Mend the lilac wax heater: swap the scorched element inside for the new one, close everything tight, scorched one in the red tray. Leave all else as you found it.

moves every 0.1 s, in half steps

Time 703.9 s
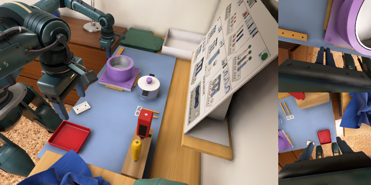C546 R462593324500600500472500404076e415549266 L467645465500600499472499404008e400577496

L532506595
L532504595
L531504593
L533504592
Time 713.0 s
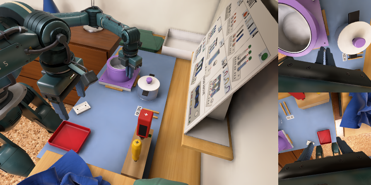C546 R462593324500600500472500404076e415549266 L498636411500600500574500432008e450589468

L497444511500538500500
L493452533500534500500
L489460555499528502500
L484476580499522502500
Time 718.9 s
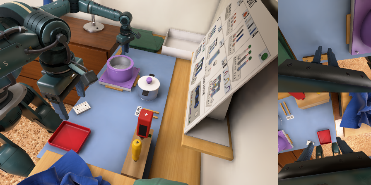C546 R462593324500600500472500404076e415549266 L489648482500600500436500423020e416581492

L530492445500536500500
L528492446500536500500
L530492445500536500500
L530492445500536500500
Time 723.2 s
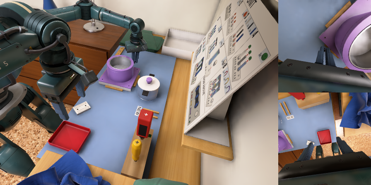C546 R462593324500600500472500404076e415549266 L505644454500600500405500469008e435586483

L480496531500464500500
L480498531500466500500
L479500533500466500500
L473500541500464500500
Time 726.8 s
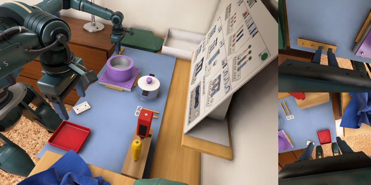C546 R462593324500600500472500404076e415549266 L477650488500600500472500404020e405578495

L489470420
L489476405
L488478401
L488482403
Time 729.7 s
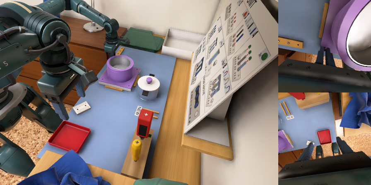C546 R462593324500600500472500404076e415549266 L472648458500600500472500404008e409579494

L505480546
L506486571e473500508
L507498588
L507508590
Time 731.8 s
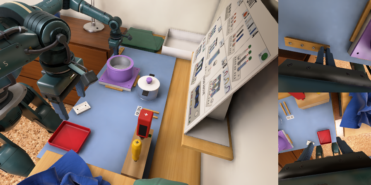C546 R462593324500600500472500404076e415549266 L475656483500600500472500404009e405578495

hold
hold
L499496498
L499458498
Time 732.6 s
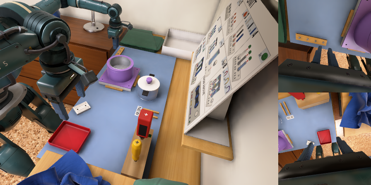C546 R462593324500600500472500404076e415549266 L475636480500600500472500404025e402577496

L501448418498506501500
L502468401500508500500
L502478393500506500500
L501484391500506500500
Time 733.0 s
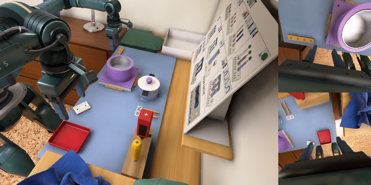C546 R462593324500600500472500404076e415549266 L475628463500600500468500405050e408578494

L501484391500506500500
L502482393498506501500
L500482394498506501500
L500484394498508501500e577508465
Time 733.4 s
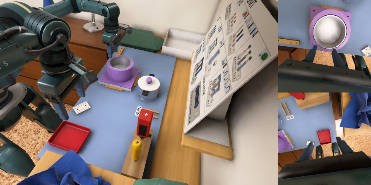C546 R462593324500600500472500404076e415549266 L475623437500600500464500407050e423581490

L500484392498508501500e581504457
L500484392500506500500e583502449
L500484394500506500500e583500440
L500482394498506501500
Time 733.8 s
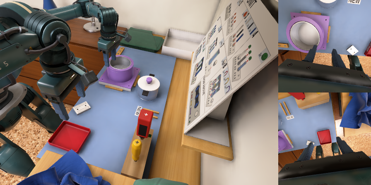C546 R462593324500600500472500404076e415549266 L475620414500600500459501409050e441582478

L500484394498506501500
L500496400500506500500
L499512411500506500500
L500540444
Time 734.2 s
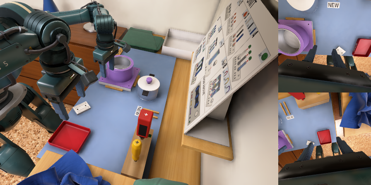C546 R462593324500600500472500404076e415549267 L475619393500600501455501411050e455582462

L500558477
L499542498
L501514502
L500502500
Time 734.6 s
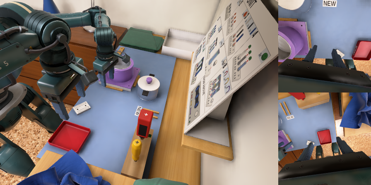C546 R462593324500600500472500404076e415549267 L475627390500600500454500411050e456586461

hold
hold
B500503500
B500507500
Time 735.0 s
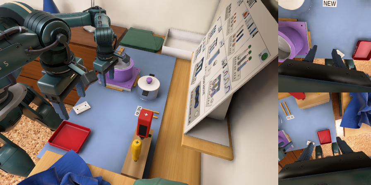C546 R462593324500600500472500404076e415549267 L475627390500600500454500411050e456586461

B500512500
B500517500
B501521500
B501524500
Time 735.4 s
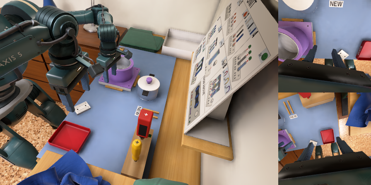C546 R464593332500600500472500404076e417549273 L477627398500600500454500411050e458586468

B501528500
B500531501
B500534501
B501536500
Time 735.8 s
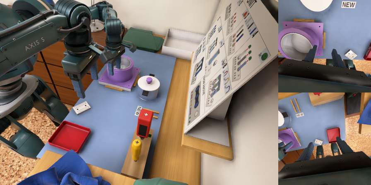C546 R468593345500600500472500404076e421549286 L481627411500600500455500411050e462586481

B501537500
B501537500
B501537500
B501536500
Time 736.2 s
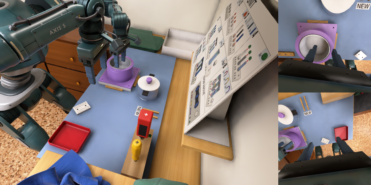C546 R473593359500600500472500404076e426549302 L486627425500600500454500411050e467586496

B501535500
B500533501
B500530501
B501527500
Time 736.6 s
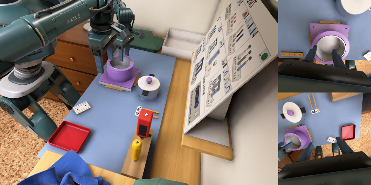C546 R477593373500600500472500404076e431549316 L490627439500600500455500411050e471586510

B501523500
B500519500
B500515500
B500510500
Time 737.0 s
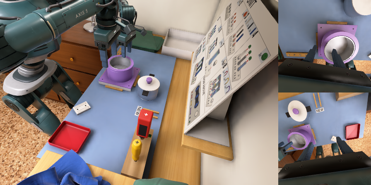C546 R480593382500600500472500404076e433549324 L493627448500600500455500411050e474586518

B500505500
hold
hold
hold
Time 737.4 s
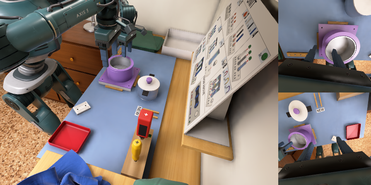C546 R480593382500600500472500404076e433549325 L493627448500600500455500411050e474586519

hold
L495516504
L491534505500502500500
L493544504
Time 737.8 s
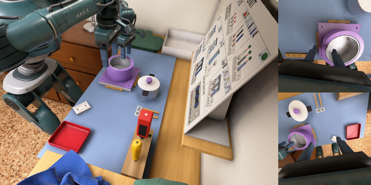C546 R480593382500600500472500404076e433549325 L492631449500600500454500411050e473587520

L498544501
L498544501
L498542501
L500524500
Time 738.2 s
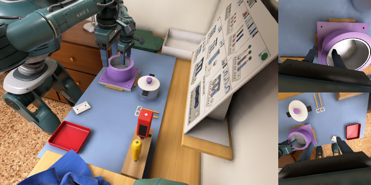C546 R480593382500600500472500404076e433549325 L491641449500600500454500411050e472591521

L500508500
hold
L500500500500500500460
L500500500500500500460
L500500500500500500460
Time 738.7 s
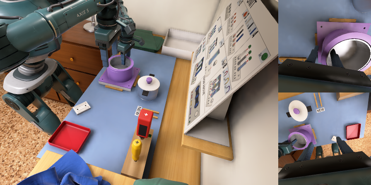C546 R480593382500600500472500404076e433549325 L492641449500600500454500411040e472592521

L500498500500500500460
hold
hold
hold
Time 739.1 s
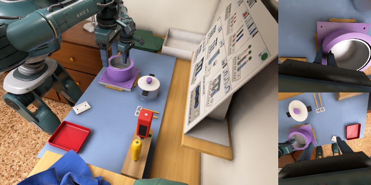C546 R480593382500600500472500404076e433549325 L492641449500600500454500411014e472592521

hold
hold
hold
hold
hold
hold
hold
hold
hold
hold
hold
L500500500
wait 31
L500498500
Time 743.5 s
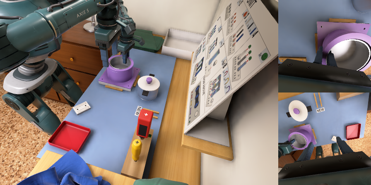C546 R480593382500600500472500404076e433549325 L492641449500600500454500411014e472592521

L500488500
L500480500
L499482498
hold
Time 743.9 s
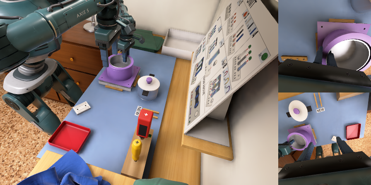C546 R480593382500600500472500404076e433549325 L492638449500600501454501411014e472591521

hold
hold
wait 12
R501530533 L500488500
R505558567 L501478502
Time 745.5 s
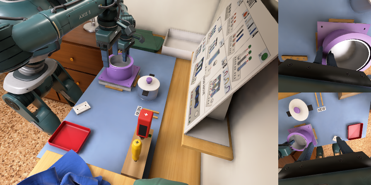C546 R481597387500600500472500404076e435550326 L492637449500600501454501411014e472590521

R507572581 L505468511
R506570579 L511460524
R506568579e537522556 L522464548
R506568579e534522561 L532478576
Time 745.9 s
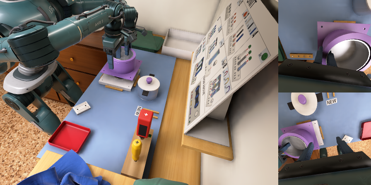C546 R482611402499600500472499404076e444555338 L494631455500600501454501411014e470587525

R507568581 L539490593
R504570580 L542496594
R506570577 L542498596
R506570577 L540498597
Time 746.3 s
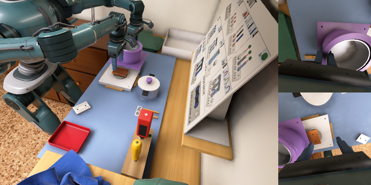C546 R484628421499600499472499404076e451562353 L504629478500600500454500411014e460586535

R506568577 L539498593
R504562572e512534569 L538498587e471488523
R503538545e505518544 L532498574
L526498559
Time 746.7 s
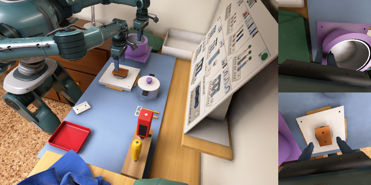C546 R484639434500600499472499404076e454569367 L512630496500600500454500411014e454584541

R500500500 L516498539
L509496522
L505498509
hold
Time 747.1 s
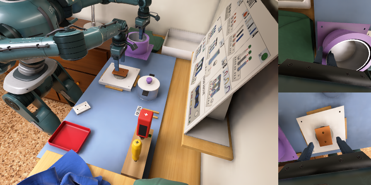C546 R484639434500600500472500404076e454570367 L514630500500600500454500411014e452584542

L499498498
hold
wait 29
R500526500
R501550502
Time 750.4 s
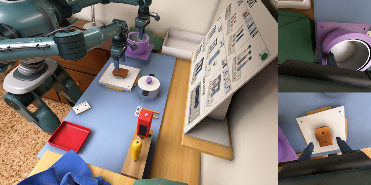C546 R484640434500600500472500404076e454571367 L514629500500600500454501411014e452584542

R501552504
R501540502
R500524500
hold
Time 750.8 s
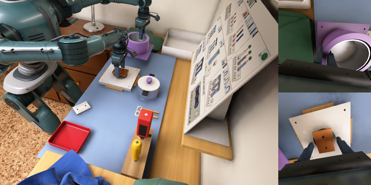C546 R485649434500600500472500404076e454576368 L514629500500600500454501411014e452584542

hold
R498498501500500500460
R498498501500500500460
R499500498500500500460
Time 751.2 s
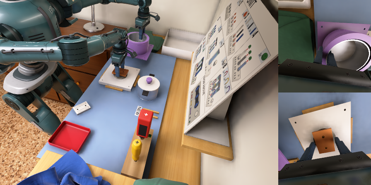C546 R485650434500600500472500404066e454576368 L514629500500600500454501411014e452584542

R499500498500500500460
R500500500500500500490
R500500500500500500490
R500496500500500500490
R500476500
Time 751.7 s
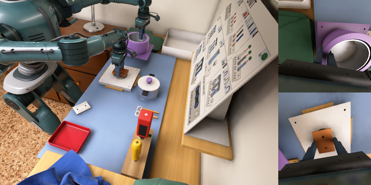C546 R484649434500600500472500404056e454576368 L514629500500600500454501411014e452584542

R498454494e497470490
R491454469e496466464
R483468442e492470438
R479494421e489482418
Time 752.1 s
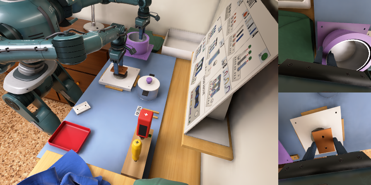C546 R483641428500600500472500404056e453570361 L514630500500600500454500411014e452584542

R475512407e484492409
R472520404e480500408
R472524404500500500500e475502414
R474530410e470502419
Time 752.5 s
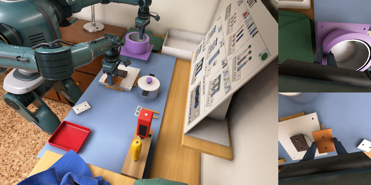C546 R477645407500600500472500404056e449569341 L514629500500600500454500411014e452584542

R479538419
R487550448
R494556479
R497544497
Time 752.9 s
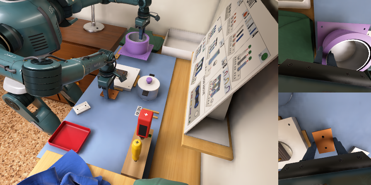C546 R474655396500600500472500404056e445574331 L514629500500600500454501411014e452584542

R500524500
R500508500
hold
hold
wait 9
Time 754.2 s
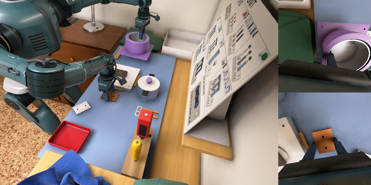C546 R474659395500600500472500404056e446576332 L514630500500600500454501411014e452584542

R500500500500500500514
hold
hold
hold
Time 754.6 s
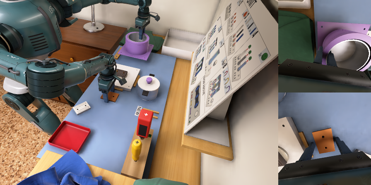C546 R474659396500600500472500404070e446576332 L514629500500600500454501411014e452584542

R500494500
R501458502
R501422512e497456505
R511428545e509456533
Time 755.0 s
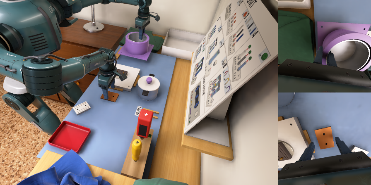C546 R474651397500600500472500404070e445571332 L514629500500600500454501411014e452584542

R521452579
R528466596
R527468600
R525470599
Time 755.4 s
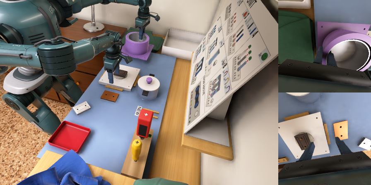C546 R479642416500600500472500404070e451568349 L514630500500600500454501411014e452584542

R525474593
R522494577e510506578
R517514558e505510561
R509516531
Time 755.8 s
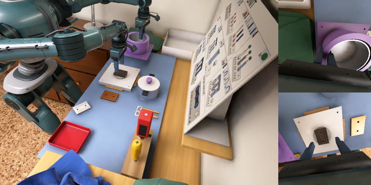C546 R484640433500600499472499404070e454570366 L514629500500600500454501411014e452584542

hold
hold
hold
R500500500
hold
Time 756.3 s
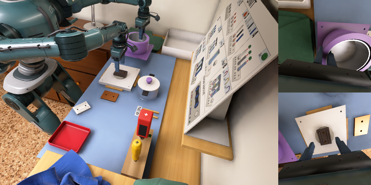C546 R485641434500600500472500404070e454571367 L514629500500600500454501411014e452584542

hold
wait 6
R500526500
R500550500
R500554500
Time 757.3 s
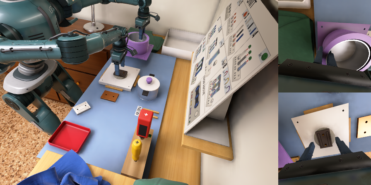C546 R485648434500600500472500404070e454574368 L514630500500600500454501411014e452584542

R500542500
R500524500
hold
hold
R498500501500500500460
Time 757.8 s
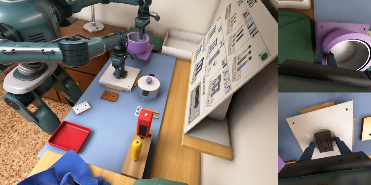C546 R485652434500600500472500404070e455577368 L514629500500600500454501411014e452584542

R500500500500500500460
R500498500500500500460
R500498500500500500460
R500500500500500500460
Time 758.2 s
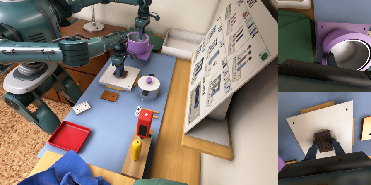C546 R485652434500600500472500404048e455577368 L514629500500600500454501411014e452584542

R500500500500500500490
R498496501500500500490
R498476501500500500490
R499452498
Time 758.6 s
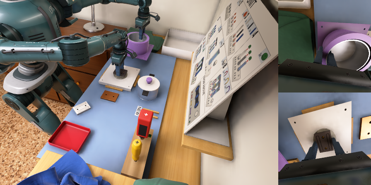C546 R484649434500600500472500404047e454576368 L514630500500600500454501411014e452584542

R496440487e497462482
R488442472e494458466
R475466443e490464436
R465492416
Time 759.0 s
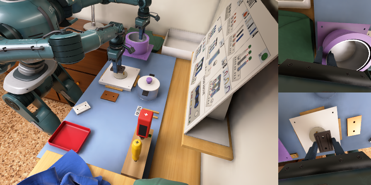C546 R482640428500600500472500404047e453568360 L514630500500600500454500411014e452584542

R461506403
R459508402
R457510402
R459510402e462492411
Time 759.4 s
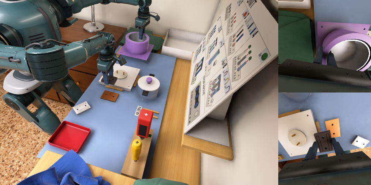C546 R472641404500600500472500404047e448567339 L514629500500600500454500411014e452584542

R458510400e453490411
R458510400e445494412
R459510402e441502417
R461508403e432502418
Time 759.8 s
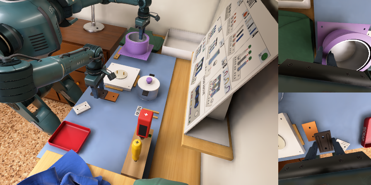C546 R464643385500600500472500404047e436566319 L514630500500600500454500411014e452584542

R459508402e426502424
R458508400498500499500e416506425
R459508402e409508431
R459510402e403510439
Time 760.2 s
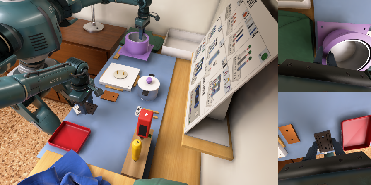C546 R455645364501600500472500404047e417567303 L514630500500600500454500411014e452584542

R459510402
R459508402
R459508402
R461508407
